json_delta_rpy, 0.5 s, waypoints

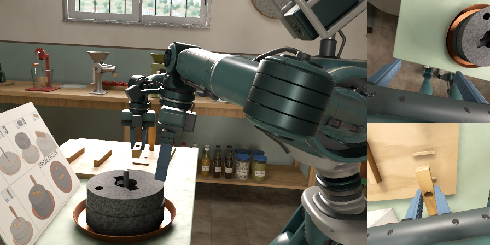R 521 -285 113, 0 1 -100, -100 -3 0, 23. L 394 201 230, 14 1 -99, 0 -100 -1, 110. Base. Camera 344 883 473, 2 -97 -22, -100 -3 5

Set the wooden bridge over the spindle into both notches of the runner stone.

{"right": {"position": {"x": -11.4, "y": 182.7, "z": 57.3}, "rotation": {"roll": 0.1, "pitch": 0.3, "yaw": 22.1}, "grip": 0.00}, "left": {"position": {"x": 0.1, "y": 0.2, "z": -0.1}}, "base": {"forward": 0.0, "left": -0.1, "turn_left": 0.0}}
